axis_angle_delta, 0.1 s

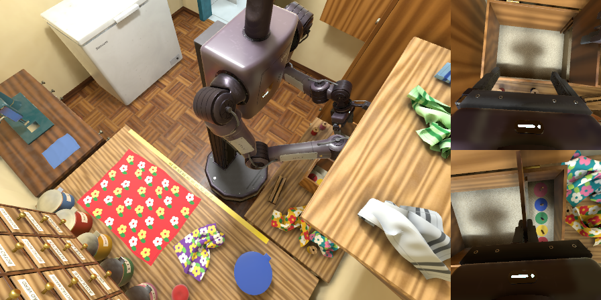R 554 34 1000, 26 0 -97, 0 -100 -1, 5. L 443 199 1041, 50 0 -87, 0 -100 0, 110. Base. Camera 341 -485 1879, -28 31 -91, 79 62 -4

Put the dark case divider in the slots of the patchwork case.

right position: 0.0 -0.1 -0.5; gripper: 0.0
left position: 0.0 0.0 0.0; rotation: 1.00 -0.08 0.01 0.1
